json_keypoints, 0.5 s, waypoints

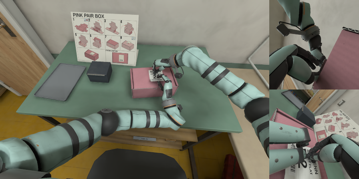R 558 -61 950, 9 16 -98, 44 88 18, 0, tips 12 45 103, 20 41 104, 3 42 105. L 499 -76 967, 84 47 -26, -33 8 -94, 17, tips 14 -23 104, 18 -52 105, 3 -53 105. Base. Head 6 50. Camera 109 7 1408, 58 6 -81, 10 -100 -1
{"right": {"points": [547.8, -80.3, 1068.4, 553.6, -69.8, 948.6, 562.4, -52.2, 952.3], "thumb": [11.9, 45.2, 102.8], "index": [20.3, 40.8, 104.1], "middle": [2.5, 41.7, 104.6]}, "left": {"points": [397.8, -132.7, 997.7, 492.9, -74.7, 949.4, 505.0, -77.5, 983.9], "thumb": [13.9, -23.1, 104.2], "index": [17.8, -52.3, 104.9], "middle": [3.1, -52.5, 104.9]}, "base": [0.0, 0.0, 0.000], "head": [0.099, 0.866]}

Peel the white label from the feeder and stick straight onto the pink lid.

{"right": {"points": [548.6, -81.6, 1062.3, 553.5, -71.6, 942.4, 562.4, -54.0, 945.9], "thumb": [10.3, 36.3, 105.1], "index": [20.6, 42.5, 104.8], "middle": [2.7, 42.2, 105.6]}, "left": {"points": [370.9, -138.5, 1000.8, 465.9, -80.5, 952.1, 478.5, -83.5, 987.9], "thumb": [11.2, -22.3, 104.3], "index": [17.8, -52.5, 104.9], "middle": [3.1, -52.7, 104.9]}, "base": [0.1, 0.1, 0.000]}
